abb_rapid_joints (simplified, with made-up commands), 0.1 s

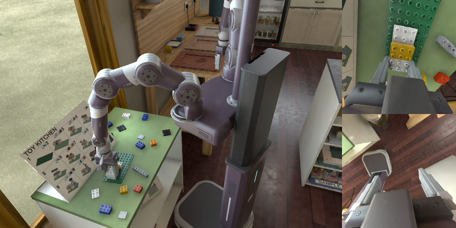R joints 46 11 20 123 0 26 -46, 261 -398 305, 0 0 -100, 0 -100 0, 94. L joints 44 56 38 75 0 11 -105, 327 446 43, 0 0 -100, -87 -50 0, 46. Torso joints 820. Base. Camera -429 780 945, 56 -57 -60, -74 -67 -5
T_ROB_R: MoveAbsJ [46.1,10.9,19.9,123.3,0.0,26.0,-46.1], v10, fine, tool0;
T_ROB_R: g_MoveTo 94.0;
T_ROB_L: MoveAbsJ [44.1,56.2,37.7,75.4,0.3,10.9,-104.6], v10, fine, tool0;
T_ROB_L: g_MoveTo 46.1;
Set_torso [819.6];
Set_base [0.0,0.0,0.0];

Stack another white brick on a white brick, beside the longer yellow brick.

T_ROB_R: MoveAbsJ [45.7,10.7,19.9,123.4,-0.2,26.1,-45.6], v30, fine, tool0;
T_ROB_L: MoveAbsJ [44.0,58.3,37.8,73.9,-0.4,10.3,-103.8], v100, fine, tool0;
T_ROB_L: g_MoveTo 36.2;
Set_torso [818.7];
Set_base [0.0,0.1,0.0];
